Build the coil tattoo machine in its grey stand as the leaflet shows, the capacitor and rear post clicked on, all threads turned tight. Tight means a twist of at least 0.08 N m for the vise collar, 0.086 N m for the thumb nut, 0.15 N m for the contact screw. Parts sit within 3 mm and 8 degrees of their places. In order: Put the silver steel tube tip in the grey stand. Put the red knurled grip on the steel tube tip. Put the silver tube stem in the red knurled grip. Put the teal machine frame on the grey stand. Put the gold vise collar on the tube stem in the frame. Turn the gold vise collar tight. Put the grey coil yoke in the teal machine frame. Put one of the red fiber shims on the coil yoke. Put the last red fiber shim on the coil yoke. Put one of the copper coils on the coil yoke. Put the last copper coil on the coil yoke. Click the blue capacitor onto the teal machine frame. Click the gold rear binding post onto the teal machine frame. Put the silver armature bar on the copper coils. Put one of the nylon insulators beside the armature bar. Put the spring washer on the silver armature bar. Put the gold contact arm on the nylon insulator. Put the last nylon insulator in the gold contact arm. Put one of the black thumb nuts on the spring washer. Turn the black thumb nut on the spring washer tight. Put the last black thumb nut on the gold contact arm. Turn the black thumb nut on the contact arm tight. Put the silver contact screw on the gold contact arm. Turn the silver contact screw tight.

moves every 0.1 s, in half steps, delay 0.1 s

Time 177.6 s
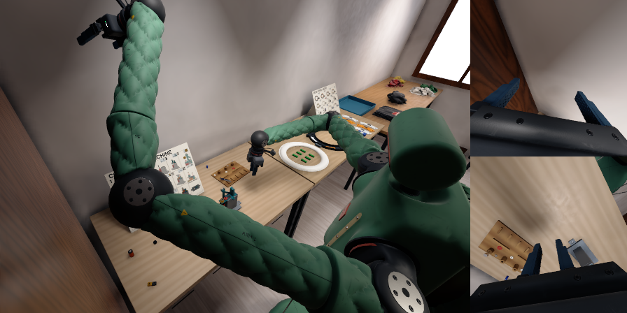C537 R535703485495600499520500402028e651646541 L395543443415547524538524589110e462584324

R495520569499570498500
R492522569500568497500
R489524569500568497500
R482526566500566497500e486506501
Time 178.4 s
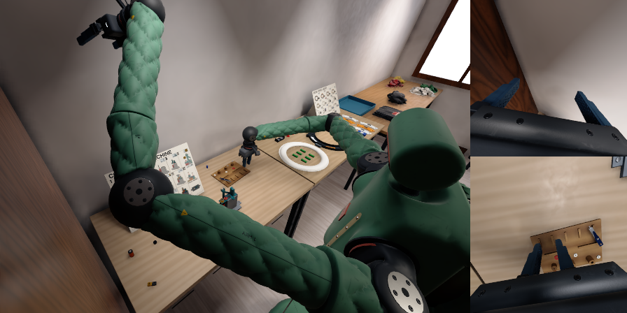C537 R528716517499600500425499433028e653648540 L394543443415547524538524589110e462584324

R446548560502554499500
R446544547500532500500
R448536535501512502500
R460526520
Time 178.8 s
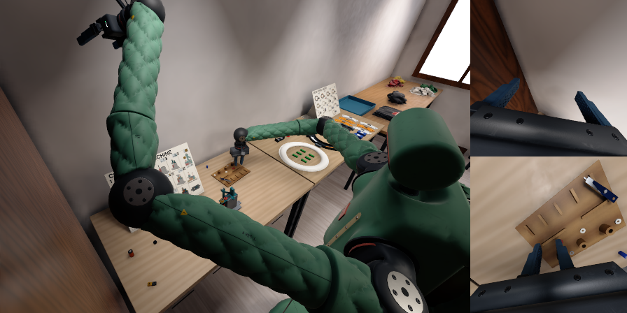C537 R516727530500600499408500461028e643654540 L394543443415547524538524589110e462584324

R471518508
R483510504
R492502499
hold
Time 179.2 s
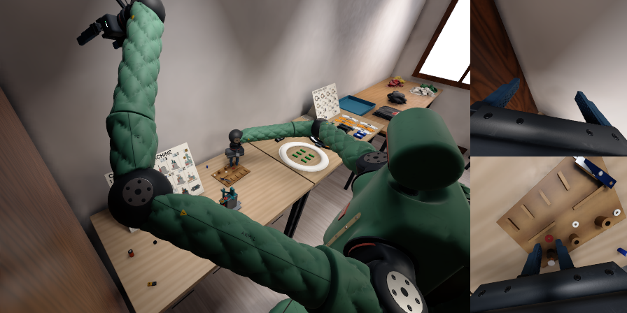C537 R510731532500600500408500461028e637658539 L395543443415547524538524589110e462584324

hold
hold
hold
hold
R500496497
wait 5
R500506497
R500516497e476510496
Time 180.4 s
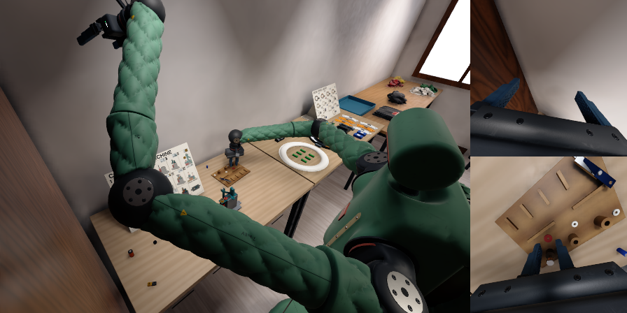C537 R510731532499600500408500461028e636658539 L395543443415547524538524589110e462584324

R500520497e476510496
R500514497
R500508497500500500500
R500502497
